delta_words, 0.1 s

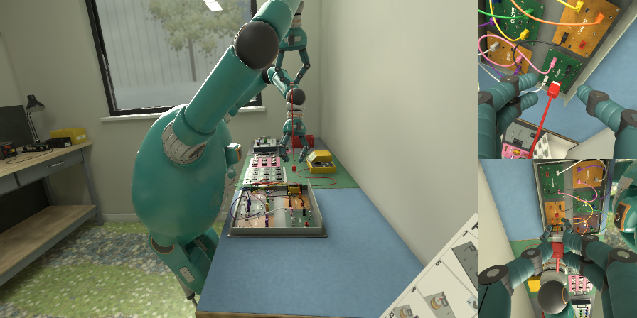R 166 9 851, 2 99 14, -99 0 15, 10, tips 0 -13 145, 12 14 146, -12 13 146. L 186 296 953, -12 94 -32, 96 19 20, 42, tips 0 30 146, 12 -29 147, -12 -29 147. Base. Camera 501, -2 28 96, 100 8 0

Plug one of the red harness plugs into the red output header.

R close 10t500507497i500495498m500495498 L left 7 up 1 near 13 tipnear 1 ccw 1 close 9t500494500i500505500m500505500 B500500500
